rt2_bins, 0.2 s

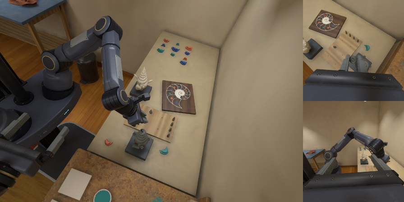R 402 -122 440, -19 98 -7, 98 19 -2, 110. L 590 159 236, 39 41 -82, 66 -75 -7, 23. Base. Camera 712 -205 875, -17 58 -79, 88 45 14

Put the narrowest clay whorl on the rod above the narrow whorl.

0 128 128 128 128 128 128 0 138 106 126 129 128 139 212 128 128 128
